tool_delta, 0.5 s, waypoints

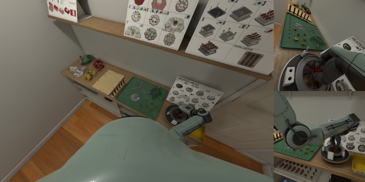R 401 838 313, 1 100 1, -32 0 95, 18, tips 20 37 148, 31 74 149, 8 73 150, -13 51 67. Base. Camera 1807, 0 83 56, 100 0 0

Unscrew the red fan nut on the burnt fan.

R501500499500501454485t500513496i499495499m500493497r500499501 B500500500
